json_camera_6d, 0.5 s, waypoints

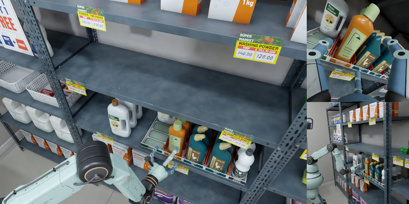R 78 257 1083, 53 -59 61, 84 31 -44, 130, tips 0 -73 146, 63 37 147, -63 36 147. Base. Camera 1071, 0 -72 -69
{"arm": {"position": [0.078, 0.257, 1.083], "rotation": [-0.066, -0.748, -0.660, 0.843, 0.311, -0.438], "gripper": 0.130, "thumb": [0.000, -0.073, 0.146], "index": [0.063, 0.037, 0.147], "middle": [-0.063, 0.036, 0.147]}, "base": [0.000, 0.000, 0.000]}

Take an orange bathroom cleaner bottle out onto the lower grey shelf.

{"arm": {"position": [0.118, 0.214, 1.128], "rotation": [0.020, -0.711, -0.703, 0.849, 0.384, -0.364], "gripper": 0.130, "thumb": [0.000, -0.073, 0.146], "index": [0.063, 0.037, 0.147], "middle": [-0.063, 0.036, 0.147]}, "base": [0.000, 0.000, 0.000]}
